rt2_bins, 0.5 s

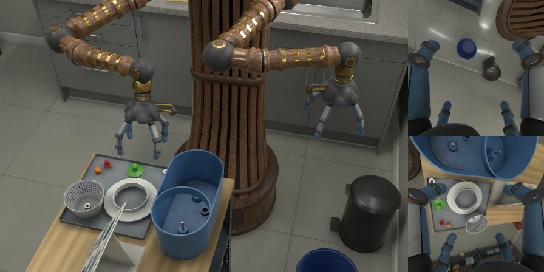R 661 -182 310, 31 -1 -95, 72 -65 25, 160, tips 0 -92 179, 88 0 179, 0 88 179, -88 0 179. L 444 480 349, 2 -1 -100, -47 -89 0, 195, tips 0 110 179, 110 0 179, 0 -110 179, -110 0 179. Base. Camera 1845 336 1638, -68 -17 -71, -21 98 -3

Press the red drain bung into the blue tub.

0 110 62 109 109 75 155 91 128 139 128 114 128 128 128 114 128 142 128 128 128 128 128 128 128 128 0 128 128 128 128 128 128 128 128 128 128 128 128 128 128 128
